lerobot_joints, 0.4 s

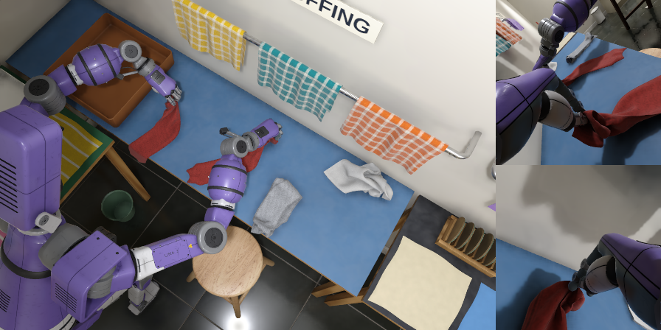R joints 91 33 -52 68 11 -54 56, 769 -284 837, 38 -12 -91, 87 -28 40, 0, tips 10 53 121, 20 40 121, 4 56 128, -13 47 122. L joints 120 24 -90 48 134 -68 -84, 653 66 882, 12 -19 -97, 10 98 -17, 0, tips 17 -45 124, 21 -57 127, 3 -49 125, -12 -46 122. Torso joints 326. Base. Camera 209 -551 2126, 30 19 -93, 57 -82 1
{"right_j1.pos": 91.2, "right_j2.pos": 32.6, "right_j3.pos": -52.1, "right_j4.pos": 67.6, "right_j5.pos": 11.4, "right_j6.pos": -53.5, "right_j7.pos": 56.1, "right_grip.pos": 0, "right_thumb_x.pos": 10.4, "right_thumb_y.pos": 52.6, "right_thumb_z.pos": 121.1, "right_index_x.pos": 20.2, "right_index_y.pos": 39.7, "right_index_z.pos": 121.4, "right_middle_x.pos": 4.2, "right_middle_y.pos": 56.4, "right_middle_z.pos": 127.6, "right_ring_x.pos": -12.7, "right_ring_y.pos": 47.1, "right_ring_z.pos": 121.8, "left_j1.pos": 119.7, "left_j2.pos": 24.0, "left_j3.pos": -89.7, "left_j4.pos": 47.7, "left_j5.pos": 133.6, "left_j6.pos": -68.5, "left_j7.pos": -84.3, "left_grip.pos": 0, "left_thumb_x.pos": 16.9, "left_thumb_y.pos": -44.8, "left_thumb_z.pos": 124.3, "left_index_x.pos": 21.0, "left_index_y.pos": -56.9, "left_index_z.pos": 127.1, "left_middle_x.pos": 2.6, "left_middle_y.pos": -49.4, "left_middle_z.pos": 124.6, "left_ring_x.pos": -12.4, "left_ring_y.pos": -46.5, "left_ring_z.pos": 121.9, "t1.pos": 325.6, "forward.pos": 0.0, "left.pos": 0.0, "turn_left.pos": 0.0}

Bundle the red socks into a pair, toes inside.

{"right_j1.pos": 91.2, "right_j2.pos": 32.6, "right_j3.pos": -52.1, "right_j4.pos": 67.5, "right_j5.pos": 11.4, "right_j6.pos": -53.5, "right_j7.pos": 56.1, "right_grip.pos": 0, "right_thumb_x.pos": 18.9, "right_thumb_y.pos": 80.0, "right_thumb_z.pos": 105.1, "right_index_x.pos": 18.0, "right_index_y.pos": 27.6, "right_index_z.pos": 114.3, "right_middle_x.pos": 4.8, "right_middle_y.pos": 40.2, "right_middle_z.pos": 118.9, "right_ring_x.pos": -12.7, "right_ring_y.pos": 47.0, "right_ring_z.pos": 121.8, "left_j1.pos": 119.6, "left_j2.pos": 23.5, "left_j3.pos": -89.8, "left_j4.pos": 47.6, "left_j5.pos": 132.6, "left_j6.pos": -66.5, "left_j7.pos": -84.3, "left_grip.pos": 0, "left_thumb_x.pos": 20.4, "left_thumb_y.pos": -79.7, "left_thumb_z.pos": 102.7, "left_index_x.pos": 19.2, "left_index_y.pos": -29.5, "left_index_z.pos": 114.1, "left_middle_x.pos": 4.8, "left_middle_y.pos": -39.7, "left_middle_z.pos": 119.1, "left_ring_x.pos": -12.4, "left_ring_y.pos": -47.2, "left_ring_z.pos": 121.8, "t1.pos": 325.6, "forward.pos": -0.2, "left.pos": 0.0, "turn_left.pos": 0.0}
